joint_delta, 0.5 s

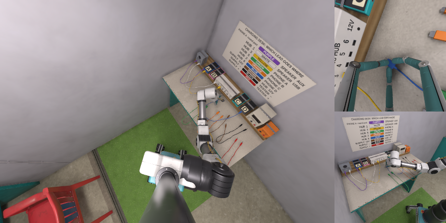R joints 27 0 -13 74 -21 -85 -118, 676 -298 12, 33 -39 -86, -55 66 -51, 12, tips 0 -10 198, 13 4 198, -13 4 198. Torso joints 488. Base. Camera 30 9 1142, 35 9 -93, 24 -97 0

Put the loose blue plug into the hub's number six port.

R507501502530502467484488t500500500i496501500m504501500 B500500500
